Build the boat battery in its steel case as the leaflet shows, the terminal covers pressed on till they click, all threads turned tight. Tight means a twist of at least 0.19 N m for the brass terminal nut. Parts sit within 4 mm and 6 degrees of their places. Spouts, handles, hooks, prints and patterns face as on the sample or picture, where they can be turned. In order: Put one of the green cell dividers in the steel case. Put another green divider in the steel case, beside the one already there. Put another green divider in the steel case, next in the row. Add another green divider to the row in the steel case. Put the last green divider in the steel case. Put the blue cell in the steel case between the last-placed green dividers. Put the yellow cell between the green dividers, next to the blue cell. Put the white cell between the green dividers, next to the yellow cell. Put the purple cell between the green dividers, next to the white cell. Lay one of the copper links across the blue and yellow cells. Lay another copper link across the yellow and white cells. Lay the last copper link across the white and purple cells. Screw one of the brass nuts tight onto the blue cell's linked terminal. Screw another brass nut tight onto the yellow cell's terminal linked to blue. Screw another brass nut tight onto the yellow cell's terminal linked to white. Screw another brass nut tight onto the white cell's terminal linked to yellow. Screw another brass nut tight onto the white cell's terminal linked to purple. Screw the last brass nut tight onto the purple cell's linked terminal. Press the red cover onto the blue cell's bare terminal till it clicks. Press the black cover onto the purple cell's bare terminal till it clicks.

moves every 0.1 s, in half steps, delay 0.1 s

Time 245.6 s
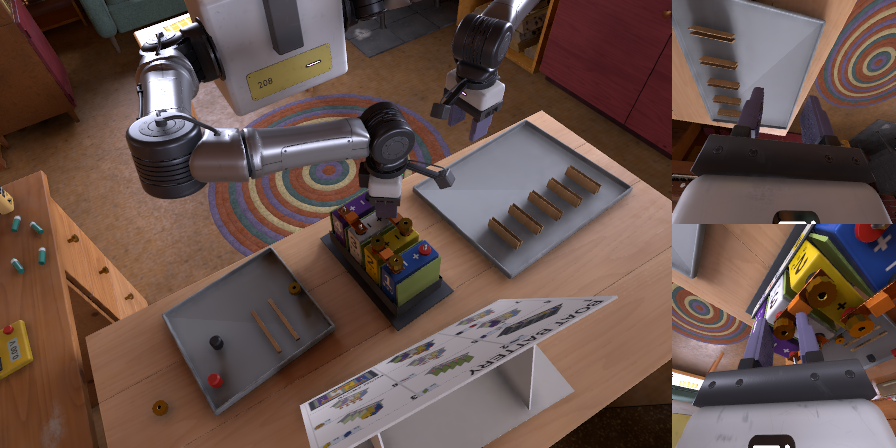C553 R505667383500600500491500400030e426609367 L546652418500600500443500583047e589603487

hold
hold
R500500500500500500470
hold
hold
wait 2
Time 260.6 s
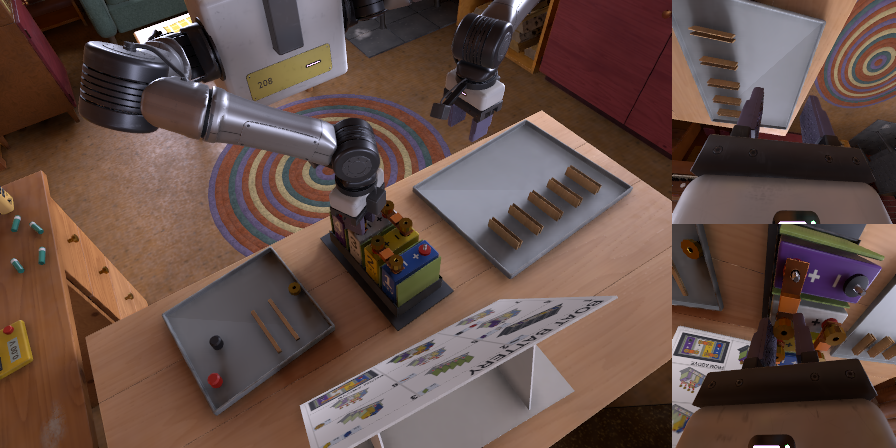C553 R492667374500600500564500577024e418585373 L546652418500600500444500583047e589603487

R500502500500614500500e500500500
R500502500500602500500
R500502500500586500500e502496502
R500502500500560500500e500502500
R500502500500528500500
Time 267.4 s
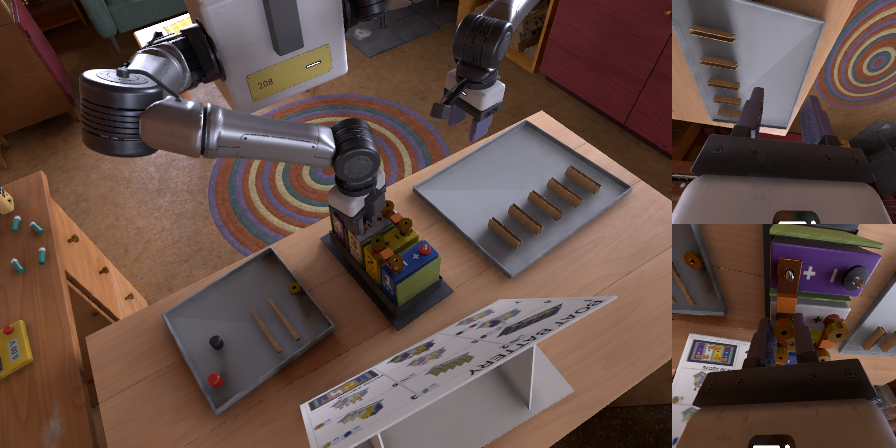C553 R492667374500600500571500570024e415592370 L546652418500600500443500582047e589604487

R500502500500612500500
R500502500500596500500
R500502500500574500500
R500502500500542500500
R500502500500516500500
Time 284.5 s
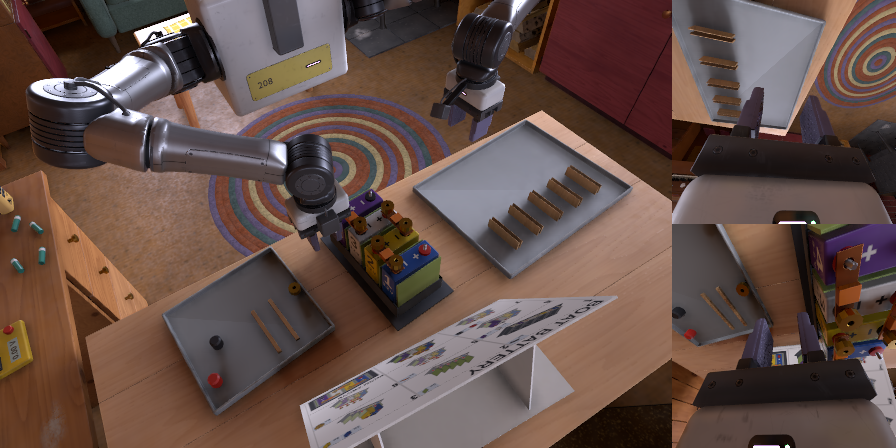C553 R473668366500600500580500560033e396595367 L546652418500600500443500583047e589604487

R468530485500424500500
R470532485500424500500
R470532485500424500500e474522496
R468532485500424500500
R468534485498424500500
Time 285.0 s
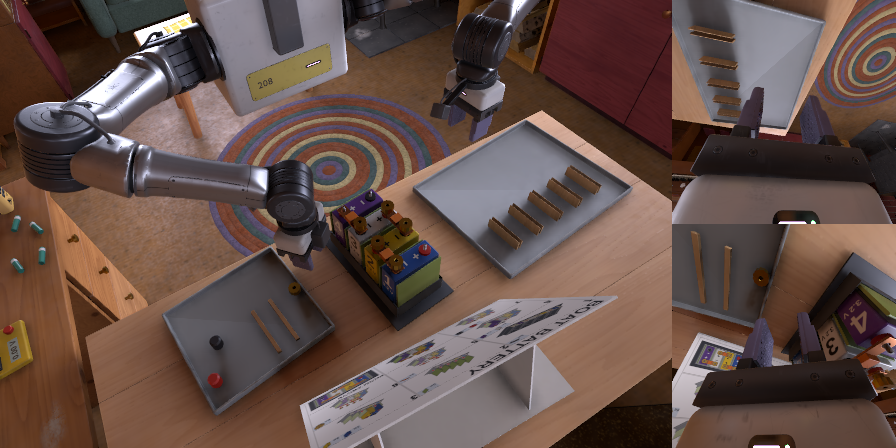C553 R466675362500600500529500596033e389601365 L546652418500600500443500583047e589604487

R468536485498424500500
R470538487500424500500
R472542488500430500500e482526497
R476542488500438500500e488520498
R481536491500452500500
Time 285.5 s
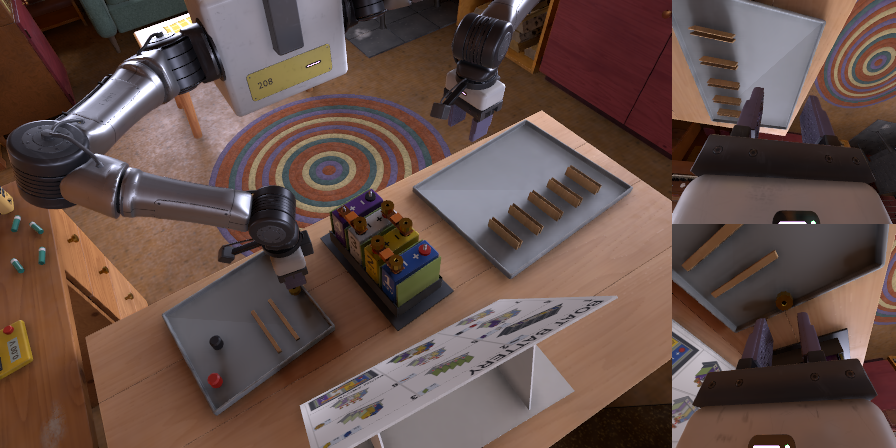C553 R458685358500600500462500592033e382608365 L546652418500600500443500583047e589604487

R487528494500466500500
R492516497
R498504498500496500500
hold
hold
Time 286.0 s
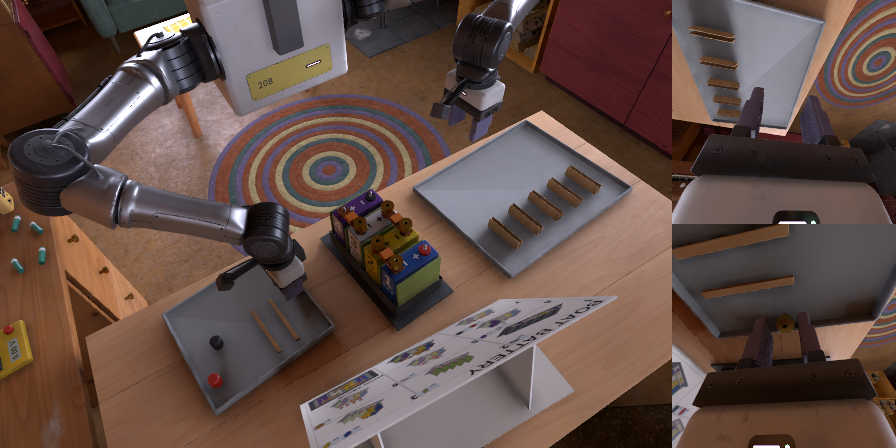C553 R454692357500600500439500579033e380612364 L546652418500600500443500583047e589604487

R500514500
R500530500
R500532500
R500524500
R500512500
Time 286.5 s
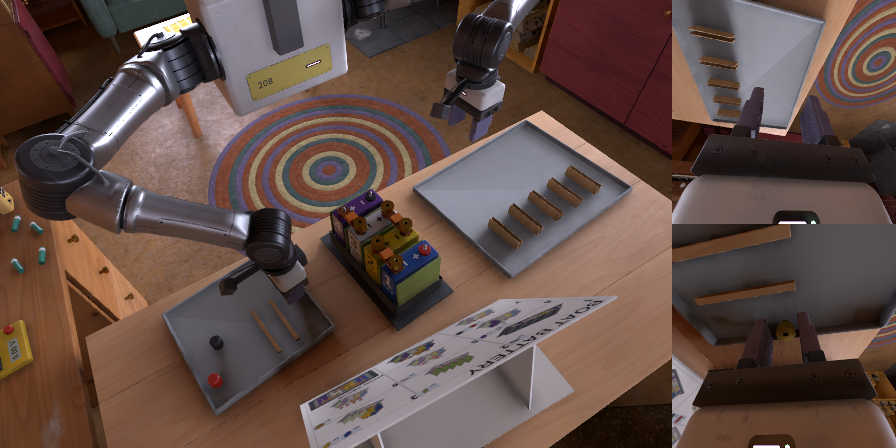C553 R455696357500600500439500579033e381614364 L546652418500600500443500583047e589604487

hold
hold
hold
hold
R500500500500500500467
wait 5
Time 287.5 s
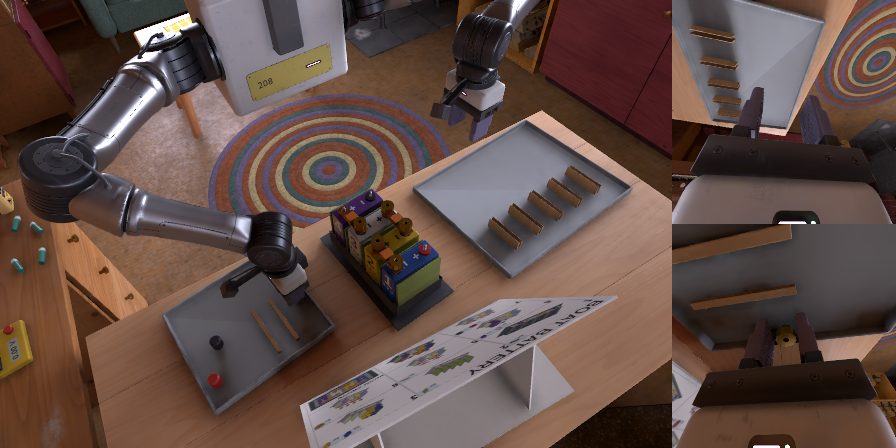C553 R455698357500600500439500579025e382615364 L546652418500600500443500583047e589604487

hold
hold
R500486500500498500500
R502460502500496500500
R509438507500482500500
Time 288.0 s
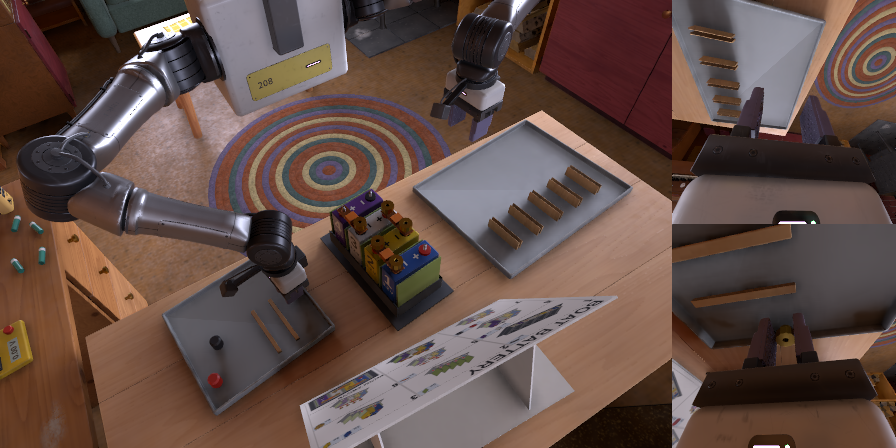C553 R455696357500600500438500579023e381615364 L546652418500600500443500583047e589604487

R518430515500460500500
R527436524500440500500e516464504
R532450529500430500500
R532460529500426502500
R534464529500424500500
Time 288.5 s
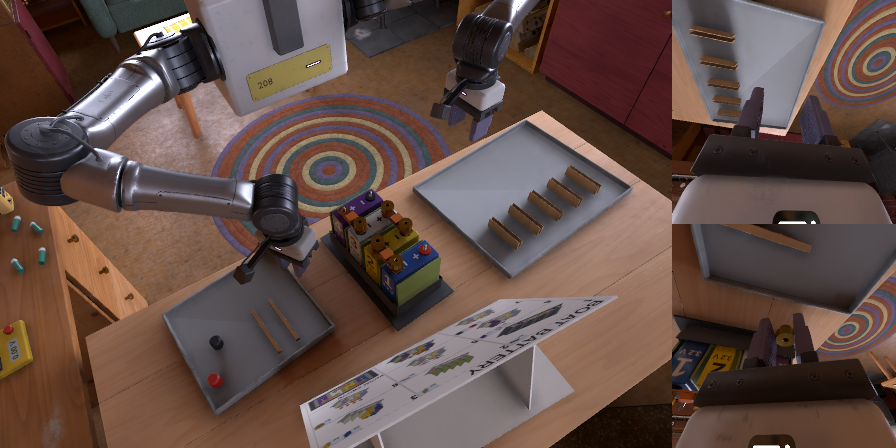C553 R461680362500600500409500542023e383607365 L546652418500600500443500582047e589604487

R534462529500424500500e528482500
R534464529500424500500e530482501
R534464529500424500500e530486501
R534464529500424500500e528484502
R534464529500426500500
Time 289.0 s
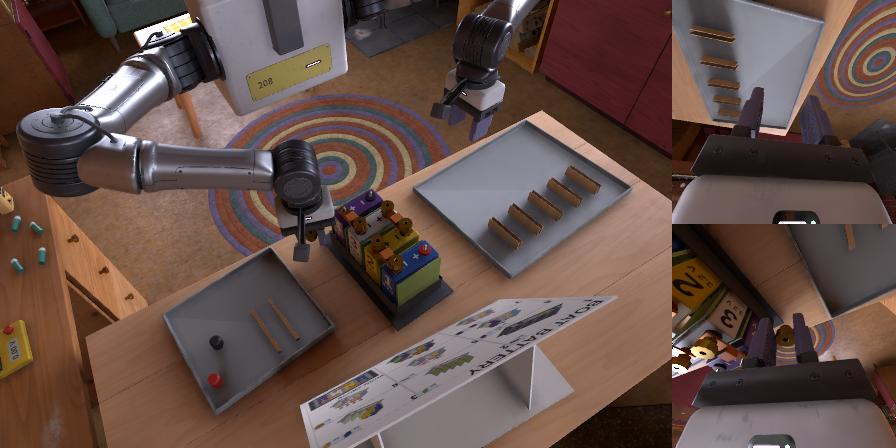C553 R470670370500600500404500473023e390603365 L546652418500600500443500583047e589603487

R532466529500426500500
R534470529500424500500
R534474529500424500500e532492501
R534480529500426500500e534494501
R532488529500426500500e534498501
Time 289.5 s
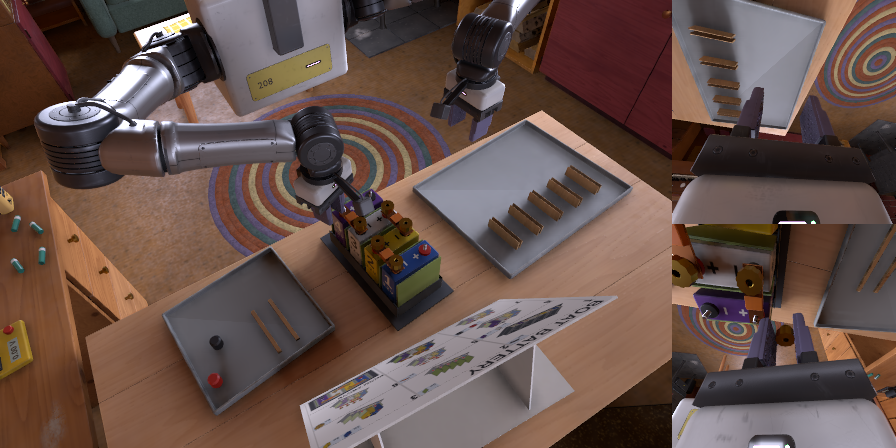C553 R480661379500600499450500413023e401600365 L546652418500600500443500583047e589603487

R530496529502430500500e532502501
R527502524500438500500
R521508519500450500500
R516510515500464500500
R511508508500478500500
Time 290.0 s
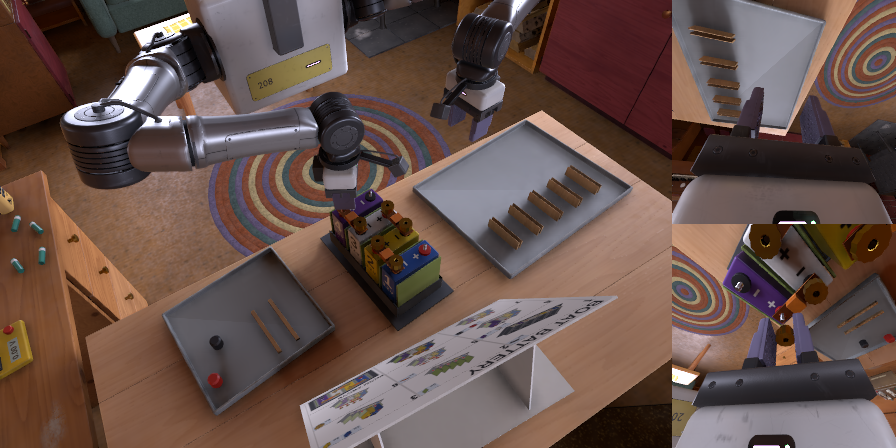C553 R486662385500600500497500400023e407601365 L546652418500600500443500583047e589604487

R504504503500490500500
hold
hold
R500500500
R500502500
R500508500
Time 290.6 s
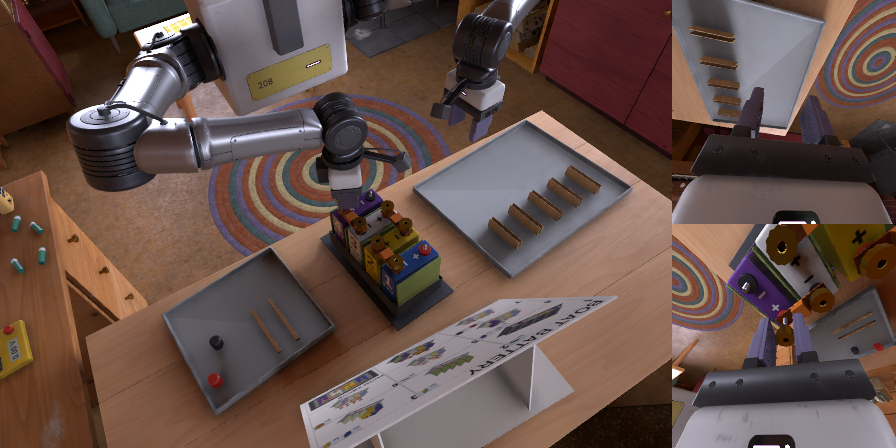C553 R487663386500600500504500400023e409602365 L546652418500600500443500583047e589604487

R500516500
R500520500
R500518500500504500500
R500512498500528500500
R499504494500558500500
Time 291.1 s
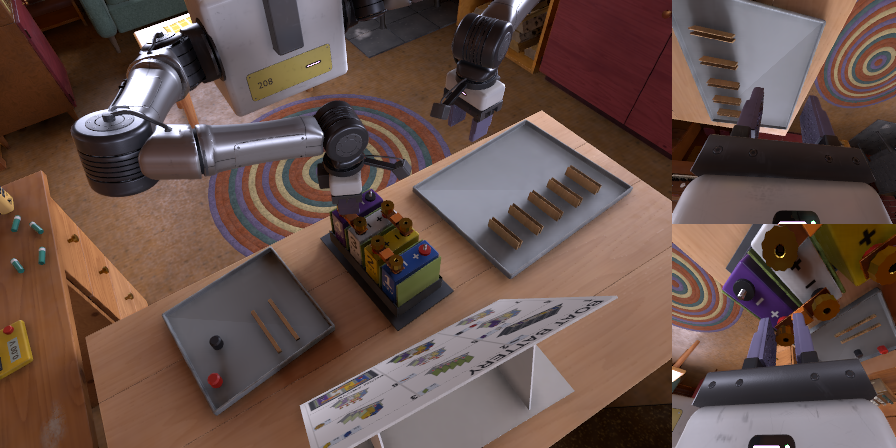C553 R487667385500600500496500400023e410604365 L546652418500600500443500583047e589604487

R497502491500586500500e497486504
R495502491500604500500e495484503
R493502491500612500500e495480505
R491502493500614500500
R491502495500614500500
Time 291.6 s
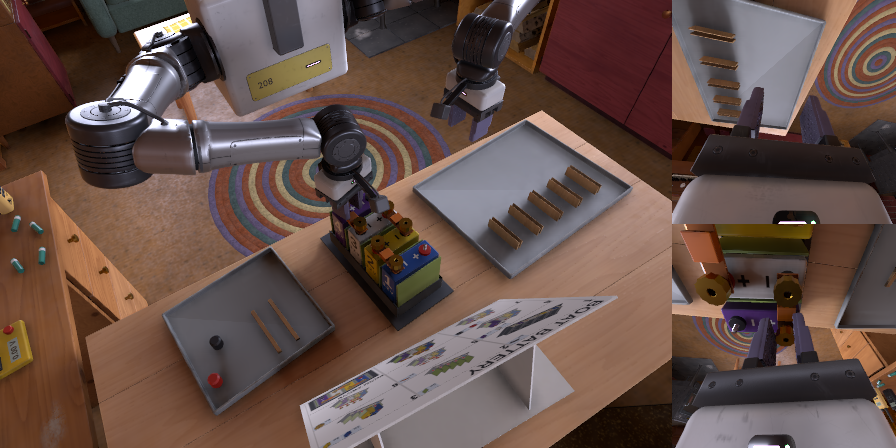C553 R486667383500600500424500435023e409601365 L546652418500600500443500583047e589604487

R488502496500614500500
R488502498500612500500e495476507
R490502500500612500500
R489502504500614500500
R491502505500614500500
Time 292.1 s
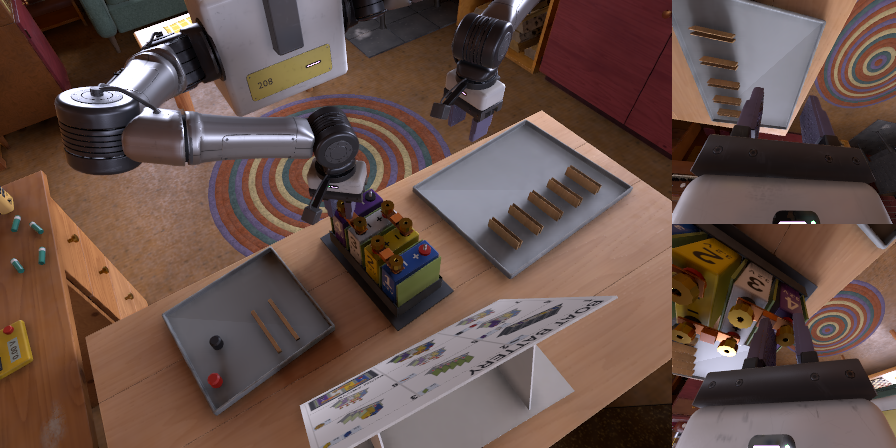C553 R483667383500600500406500533023e407596367 L546652418500600500443500583047e589604487

R491502507500612500500e502474510
R493502509500612500500e506470513
R495502509500614502500e508474511
R496502512500614502500e510474512
R500502510500612500500e514472514
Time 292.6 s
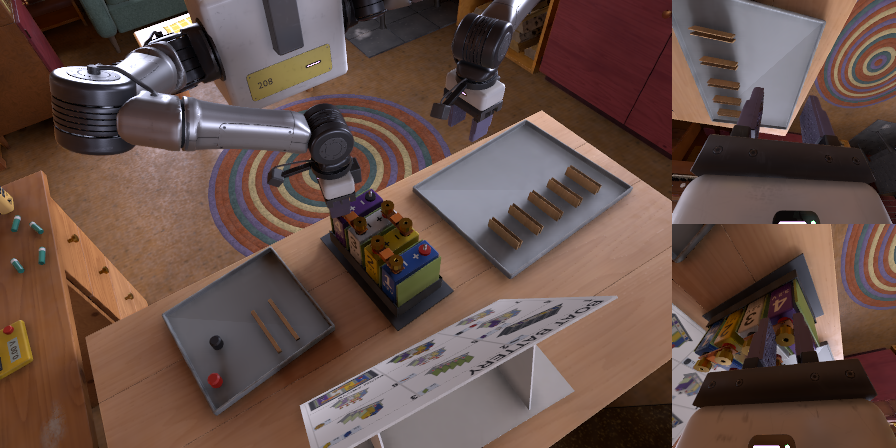C553 R481667385500600500482500598023e407589369 L546652418500600500443500583047e589604487

R502502510500612500500e516470517
R504502511500614500500e517470519
R507502509500614500500e521470519
R507502507500612500500e523470520
R509502505500610500500e525470522
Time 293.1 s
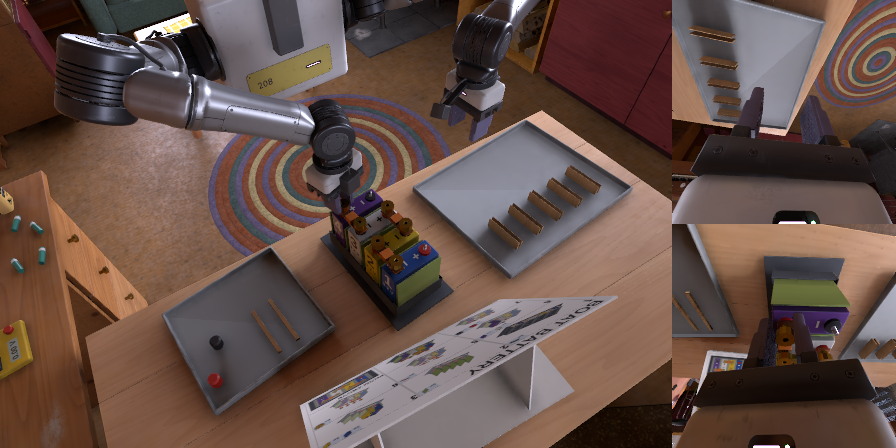C553 R482667387500600500576500565023e412581374 L546652418500600500443500583047e589604487

R508502503500596500500e516486513
R508502501500576500500e506502501
R504502501500544500500
hold
hold
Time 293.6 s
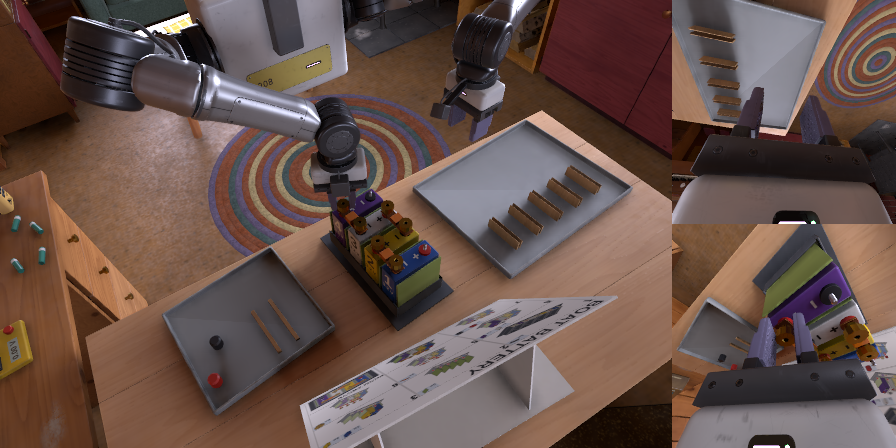C553 R484667388500600499600500504023e415578377 L546652418500600500443500583047e589604487

hold
R500502500500500500510
R500502500500500500506
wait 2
R500500500500484498500
R498500498500456498500
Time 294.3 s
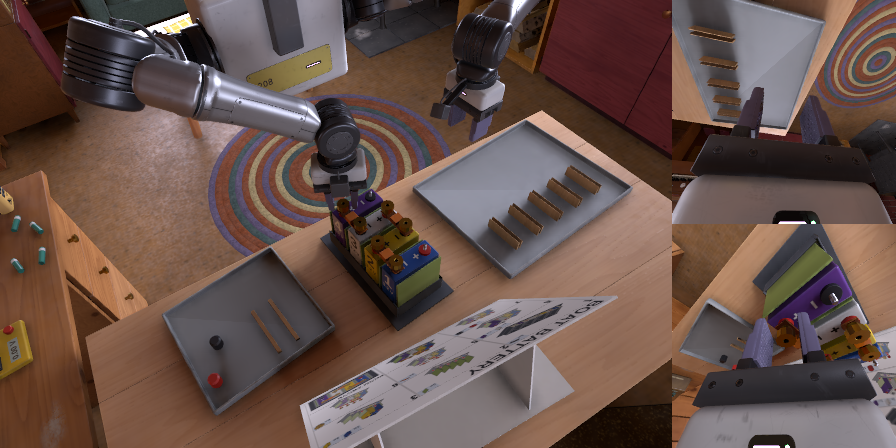C553 R484667388499600499600501504029e415578377 L546652418500600500443500583047e589604487

R495500493500426500500
R495498491500404500500
R498500490500392500500
R501500492500388500500e489530482
R505500493500386500500e494524487
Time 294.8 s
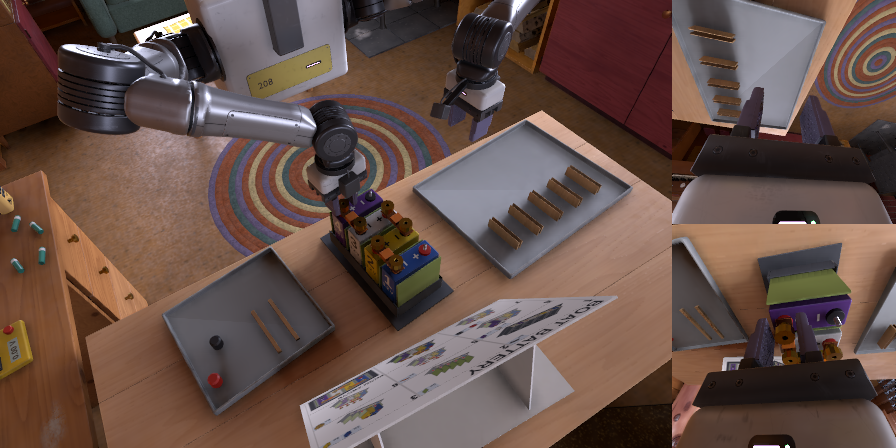C553 R483667387500600500574500567029e411585372 L546652418500600500443500583047e589604487

R507500495500386500500e498524488
R504500499500386500500
R502500500500388500500
R500500500500388500500
R500500498500388500500e495520493
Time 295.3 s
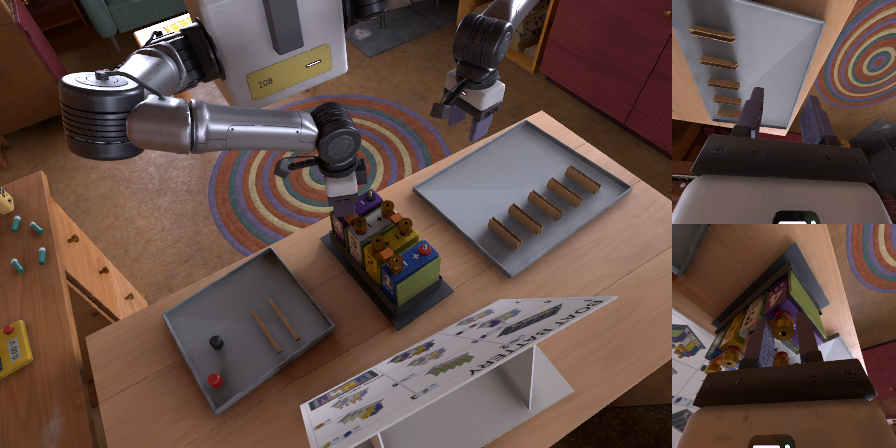C553 R484667386500600500478500598029e409592368 L546652418500600500443500583047e589603487

R500500500500388500500
R500500500500386500500
R500500500500386500500e497516493
R500500500500388500500
R500500500500388500500
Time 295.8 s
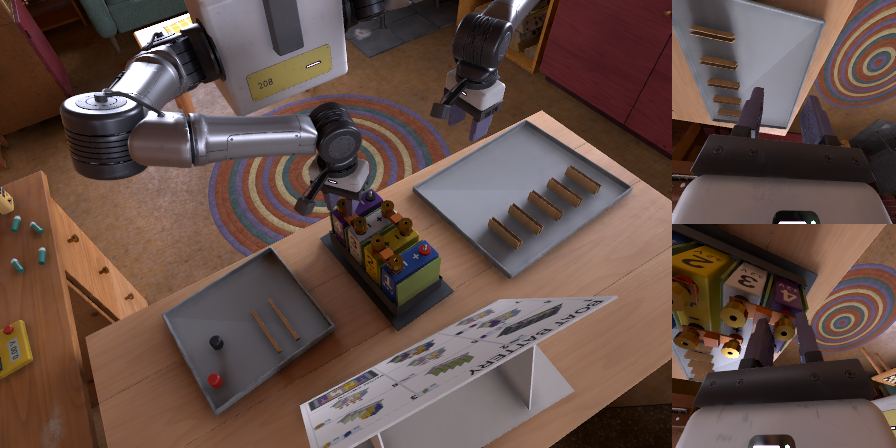C553 R484667385500600500405500530029e408598366 L546652418500600500443500582047e589604487

R500500500500386500500e495518493
R500500500500386500500
R500500500500388500500
R500502500500388500500e495516495
R500500500500386500500
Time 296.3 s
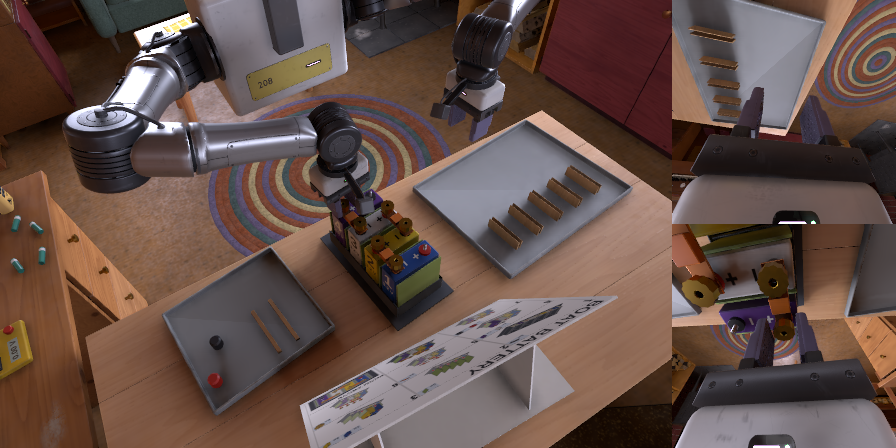C553 R484667385500600500433500425029e407604364 L546652418500600500444500583047e589604487

R500500500500396500500
R500500500500414500500e498508498
R500500500500440500500
R500498500500472500500
R500500500
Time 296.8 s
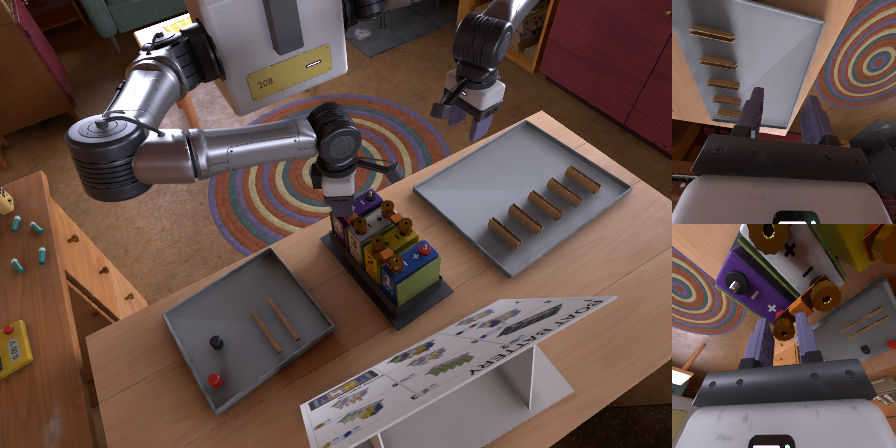C553 R484667385500600500501500400029e407606364 L546652418500600500443500583047e589604487

hold
hold
R500500500500500500470
hold
hold
hold
